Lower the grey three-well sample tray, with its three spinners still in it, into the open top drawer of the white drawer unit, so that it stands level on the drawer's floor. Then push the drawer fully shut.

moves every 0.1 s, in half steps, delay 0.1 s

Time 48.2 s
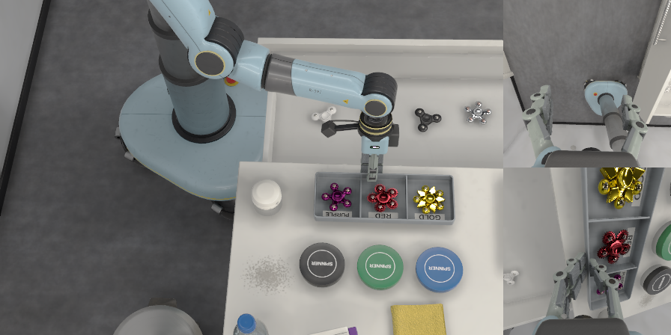C562 R528875442498597476493476403003e453807476 L544841617499600501492501400104e470809623

R500466498
hold
hold
hold
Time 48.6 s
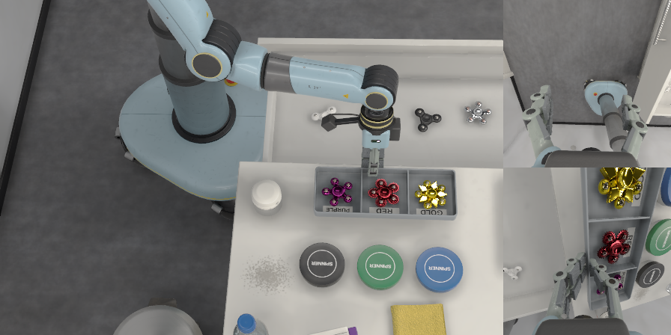C562 R528870441498597476493476403003e452807475 L544841617499600501492501400104e470809623

hold
R501498516
R503498534
R504498558
R505498574
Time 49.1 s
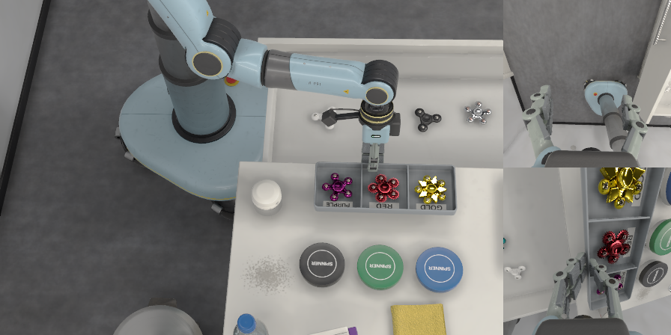C562 R529870445498597475493475403003e452807476 L544841617499600501492501400104e470809623

R509498594
R508500606
R508504612
R504512610498498500500
